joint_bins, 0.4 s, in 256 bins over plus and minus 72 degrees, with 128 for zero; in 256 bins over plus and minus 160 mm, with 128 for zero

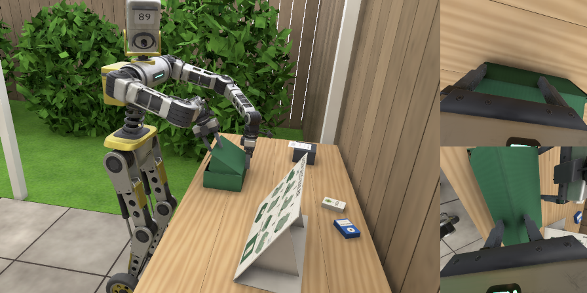R joints 80 18 -102 119 47 -86 11, 381 -8 149, 45 4 -89, 89 7 45, 43. L joints 76 12 -99 61 84 -73 55, 527 67 72, 0 0 -100, 8 -100 0, 110. Torso joints 465. Base. Camera 751 -1349 749, -23 89 -39, 96 27 5

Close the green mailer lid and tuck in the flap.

123 123 113 134 91 117 146 90 128 128 128 128 128 128 128 254 128 128 128 128
